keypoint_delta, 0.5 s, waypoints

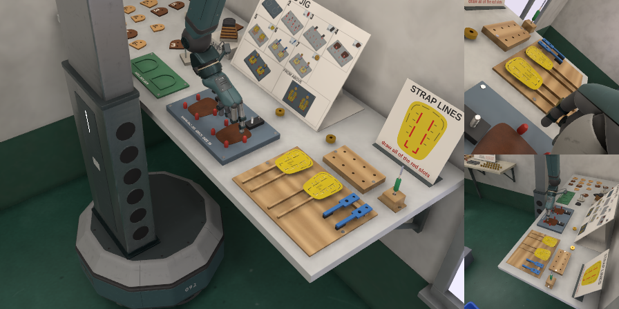R 12 932 1157, 6 100 3, 59 -1 -81, 52, tips 15 1 125, 15 93 125, 6 44 74. Base. Camera 1823, 1 67 74, 100 -2 0

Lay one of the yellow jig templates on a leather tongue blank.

R646513392516498515518497506t500497500i500502500m500500500 B500500500
